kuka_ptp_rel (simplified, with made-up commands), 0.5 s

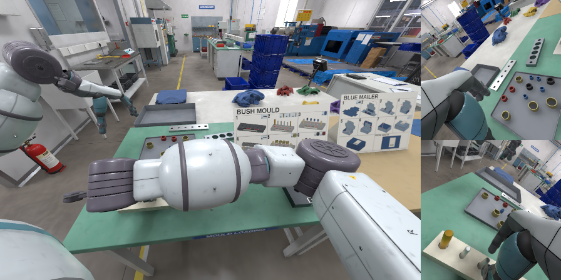R joints 106 -9 -92 121 41 -101 93, 371 334 928, 0 0 -100, 86 50 0, 13, tips 22 35 153, 23 82 155, 9 54 93. L joints 6 65 54 124 75 -91 13, 497 568 1081, 0 0 -100, -100 0 0, 119, tips 21 14 152, 30 -130 154, 6 -130 154. Torso joints 413. Base. Head 26 39. Camera 221 37 1375, 70 33 -64, 43 -90 0

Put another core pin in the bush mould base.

R: PTP_REL {A1 -0.95, A2 0.15, A3 -1.42, A4 -0.37, A5 -1.45, A6 0.74, A7 0.16}
R: GRIP(0.9)
R: SET_thumb({thumb_x -0.8, thumb_y 6.1, thumb_z 0.0})
R: SET_index({index_x 0.1, index_y -7.3, index_z 0.1})
L: PTP_REL {A1 0.00, A2 -0.04, A3 0.05, A4 0.03, A5 0.01, A6 -0.04, A7 -0.02}
